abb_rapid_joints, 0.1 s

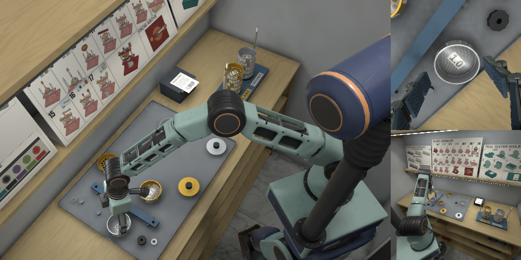R joints -60 60 18 71 -18 43 -11, 242 626 64, 0 16 -99, -100 -3 0, 91. Torso joints 386. Base. Camera -323 571 1252, 55 -22 -81, -37 -93 0
MoveAbsJ [-59.7,60.4,18.2,70.6,-18.2,42.9,-11.2], vmax, fine, tool0;
g_MoveTo 90.7;
Set_torso [385.7];
Set_base [0.0,0.0,0.0];

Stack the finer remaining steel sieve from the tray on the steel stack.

MoveAbsJ [-59.8,60.9,18.1,70.6,-18.3,42.4,-11.1], vmax, fine, tool0;
Set_base [-0.1,-0.1,0.0];
